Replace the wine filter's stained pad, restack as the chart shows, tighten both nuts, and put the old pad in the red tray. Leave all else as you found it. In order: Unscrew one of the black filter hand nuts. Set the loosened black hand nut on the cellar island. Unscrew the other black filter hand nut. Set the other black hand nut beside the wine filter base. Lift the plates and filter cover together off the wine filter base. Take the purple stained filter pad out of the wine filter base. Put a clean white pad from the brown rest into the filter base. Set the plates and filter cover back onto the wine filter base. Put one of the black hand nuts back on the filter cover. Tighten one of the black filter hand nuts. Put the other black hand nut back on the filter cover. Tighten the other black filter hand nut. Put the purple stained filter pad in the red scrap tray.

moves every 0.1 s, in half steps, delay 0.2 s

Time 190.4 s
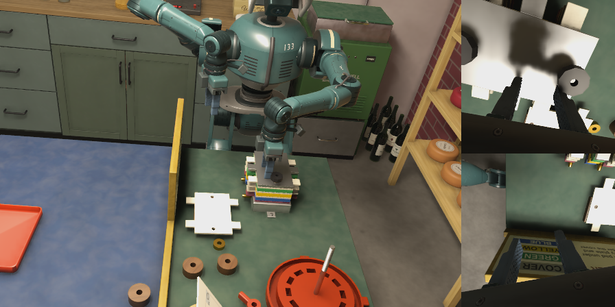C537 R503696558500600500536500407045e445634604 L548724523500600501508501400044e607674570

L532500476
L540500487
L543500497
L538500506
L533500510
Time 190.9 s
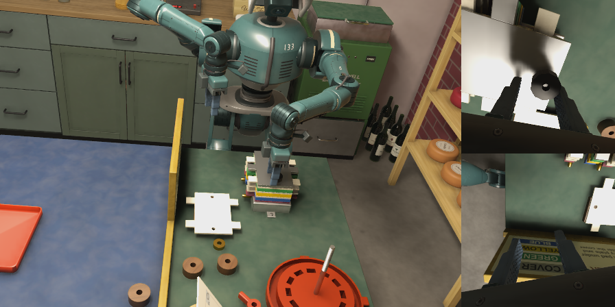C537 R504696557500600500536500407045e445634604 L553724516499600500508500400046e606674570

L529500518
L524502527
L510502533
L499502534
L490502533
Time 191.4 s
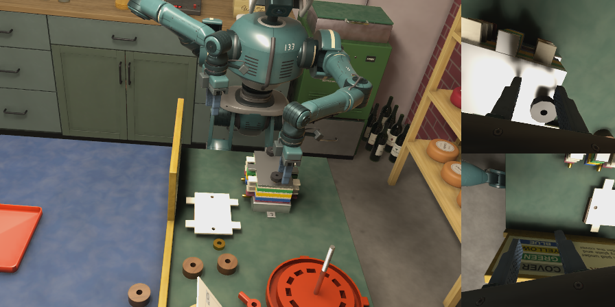C537 R504696558500600500537500407045e446634604 L561724520500600499509499400045e616674571

R500500500 L485502529
L473502521
L466502511
L461502502
L462502494
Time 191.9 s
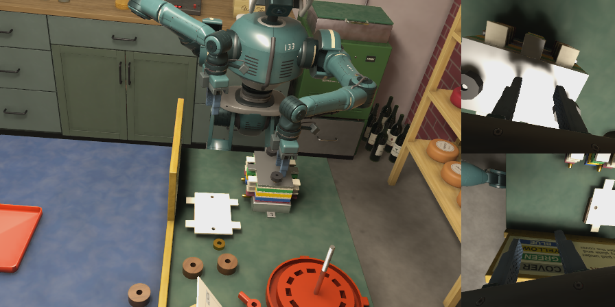C537 R504695558500600500536500407045e446634604 L559724527501600500509500400044e620674571

L466502489
L468502482
L478502474
L490502467
L500502464
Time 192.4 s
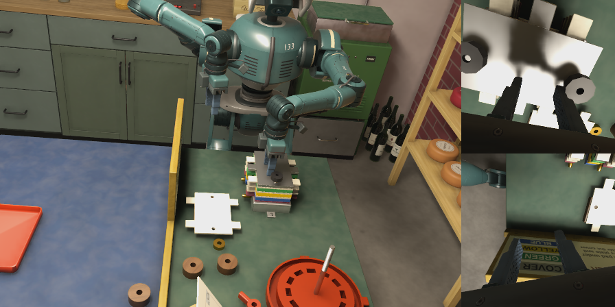C537 R504695558500600500536500407045e446634604 L549724526500600500509500400044e611674570

L509502465
L520502470
L530502477
L539502488
L539502498
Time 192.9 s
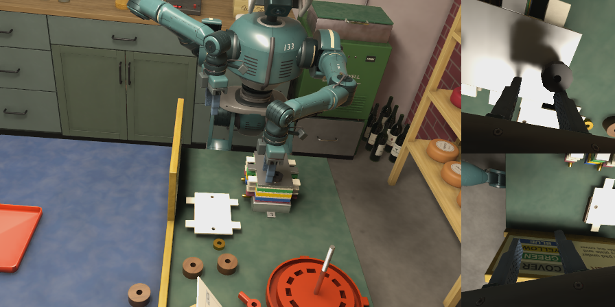C537 R503696558500600500536500407045e446634604 L549724518499600500508500400046e604674570

L523502497
L508500491
L500500490
hold
hold
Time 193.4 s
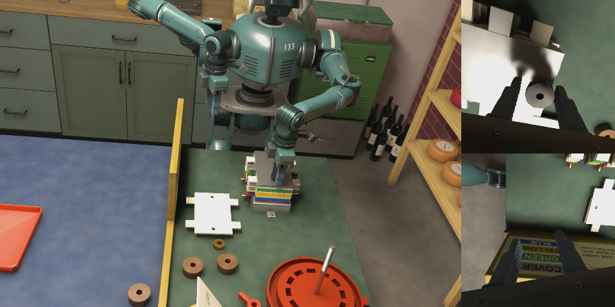C537 R504696558500600500536500407045e446634604 L555724515500600500509500400045e608674570

L500500500500500500479
hold
hold
hold
hold
hold
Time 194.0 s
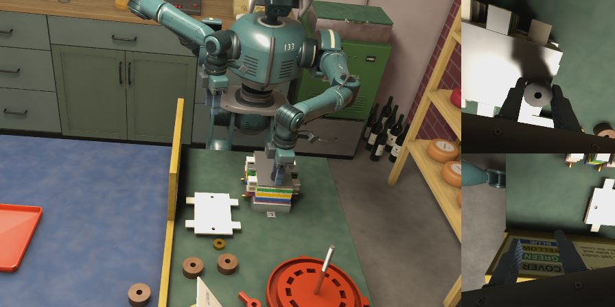C537 R504696558500600500536500407045e446634604 L555724515500600500509500400034e607674570

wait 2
R512504499 L500488500
R526508495 L502474499
R553514490 L507464499500496500500
R575520485 L517466502500490500500
R589524484 L544478504500476500500
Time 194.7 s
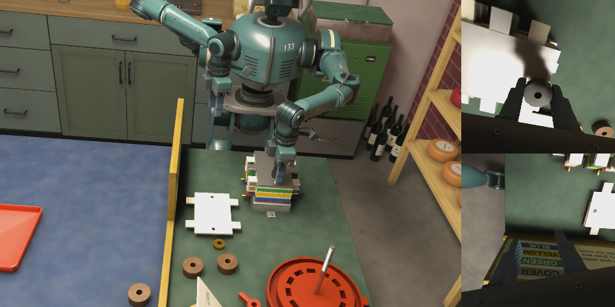C537 R507697557500600500536500407045e447633603 L555720515500600500509500400033e606673570

R598526482 L569492505500460500500
R599528481 L595498505500446500500
R599528481 L609500507500436500500
R598528482 L616500509501432502500
R596526484 L613504509501432502500
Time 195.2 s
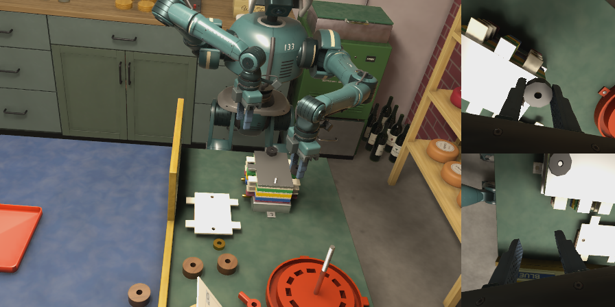C537 R531703552499600500536500407045e466631590 L572716516500600500541500409033e619670571

R585526485 L599512507500436500500
R564526488 L576528504500440500500e556504523
R538528493 L545556503500438500500e537520515
R518526497 L521582501499436498500e521536507
R503516498 L506602501499436498500
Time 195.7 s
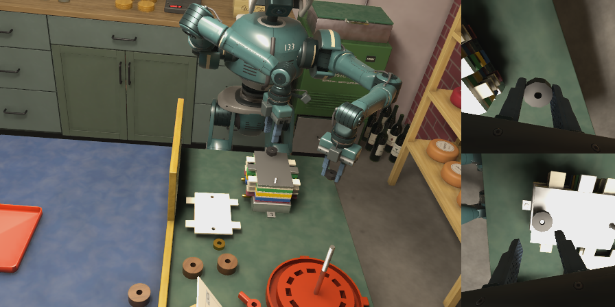C537 R553710549499600500536500407045e487635581 L597721517499600500585500447033e641672577

R499506498 L502604499500436500500
L500592500500450500500
L500572500500466500500
L500550500500482500500
L500532500
